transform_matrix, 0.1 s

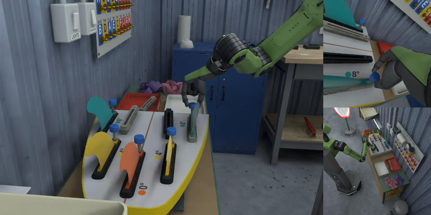R 419 -451 158, 0 -4 -100, 8 -100 4, 6, tips 5 33 125, 25 62 125, 7 44 72, -10 41 64. Base. Camera 1128 84 485, -67 -64 -36, -70 72 1
matrix: 0.997 0.077 -0.004 0.419 0.077 -0.996 -0.043 -0.451 -0.008 0.042 -0.999 0.158; gripper: 0.006; thumb: 0.005 0.033 0.125; index: 0.025 0.062 0.125; middle: 0.007 0.044 0.072; ring: -0.010 0.041 0.064
base: 0.000 0.000 0.000

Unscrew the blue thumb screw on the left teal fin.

matrix: 0.997 0.078 -0.005 0.419 0.078 -0.996 -0.042 -0.452 -0.008 0.041 -0.999 0.157; gripper: 0.000; thumb: 0.003 0.041 0.124; index: 0.026 0.054 0.124; ring: -0.010 0.041 0.065
